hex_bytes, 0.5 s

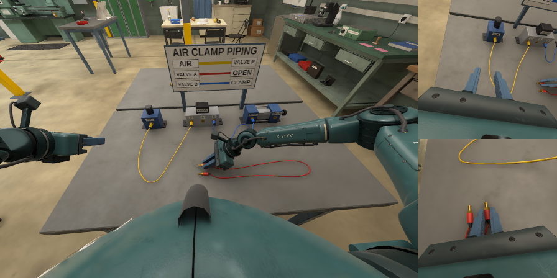R -13 497 307, -70 72 -4, -6 0 100, 13. L -347 315 277, 9 71 70, 99 -1 -12, 32. Base. Head -4 48. Camera 1372, 0 74 67, 100 0 0

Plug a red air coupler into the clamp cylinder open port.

8BF8036FF7DB80082BFEF800800800800800800B62800800800800800
